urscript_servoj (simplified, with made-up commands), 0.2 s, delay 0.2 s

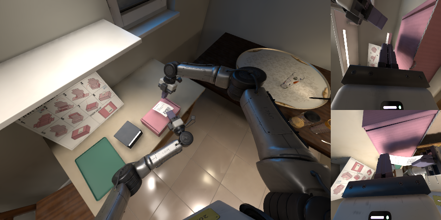R joints 83 32 -100 70 114 -72 -87, 601 -172 928, -20 35 -91, -88 -48 0, 0. L joints 34 -9 -81 79 -58 -87 -3, 484 -159 909, 100 10 1, 1 0 -100, 0. Torso joints 359. Base. Head -22 61. Camera 220 -25 1490, 44 -18 -88, -37 -93 0
right: servoj([1.4511, 0.5582, -1.7518, 1.2300, 1.9879, -1.2583, -1.5132])
right: rq_move(255)
left: servoj([0.5873, -0.1575, -1.4123, 1.3780, -1.0197, -1.5179, -0.0528])
left: rq_move(254)
set_torso([0.359])
set_base([0.000, 0.000, 0.0000])
set_head([-0.3828, 1.0721])

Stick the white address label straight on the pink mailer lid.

right: servoj([1.4517, 0.5590, -1.7514, 1.2297, 1.9884, -1.2591, -1.5139])
right: rq_move(254)
left: servoj([0.5913, -0.1674, -1.4111, 1.3582, -1.0135, -1.5072, -0.0455])
left: rq_move(255)
set_base([0.000, 0.000, -0.0002])
